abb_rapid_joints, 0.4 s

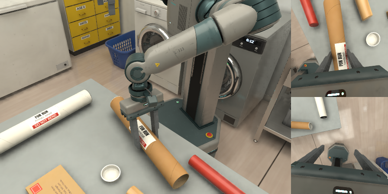R joints 109 7 -67 86 -71 115 -93, 520 42 322, 0 0 -100, 0 -100 0, 128. L joints -48 127 27 95 104 -68 -58, 582 529 36, -2 17 -98, 100 8 0, 59. Torso joints 620. Camera 823 992 636, -36 -69 -63, -89 45 0
T_ROB_R: MoveAbsJ [109.4,6.6,-67.1,85.6,-70.9,115.2,-92.7], vmax, fine, tool0;
T_ROB_R: g_MoveTo 128.0;
T_ROB_L: MoveAbsJ [-47.7,126.7,27.1,95.5,104.2,-68.3,-58.5], vmax, fine, tool0;
T_ROB_L: g_MoveTo 58.9;
Set_torso [619.7];

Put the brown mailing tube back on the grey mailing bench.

T_ROB_L: MoveAbsJ [-48.6,126.6,26.9,96.0,103.3,-66.9,-57.9], vmax, fine, tool0;
T_ROB_L: g_MoveTo 48.9;
